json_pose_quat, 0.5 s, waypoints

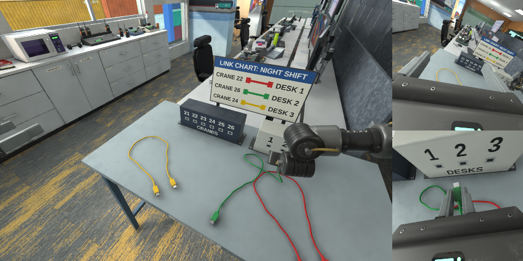R 548 -384 925, 65 -29 -70, -43 -90 -2, 17. L 467 362 1212, 89 -44 -7, -42 -89 19, 110. Base. Camera 135 -8 1453, 76 -7 -64, -10 -100 0
{"right": {"position": [0.548, -0.384, 0.925], "rotation": [0.076, 0.899, -0.206, 0.378], "gripper": 0.017}, "left": {"position": [0.467, 0.362, 1.212], "rotation": [0.217, 0.725, -0.098, 0.646], "gripper": 0.110}, "base": [0.000, 0.000, 0.000]}

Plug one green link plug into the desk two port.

{"right": {"position": [0.566, -0.408, 0.921], "rotation": [0.113, 0.881, -0.274, 0.367], "gripper": 0.000}}
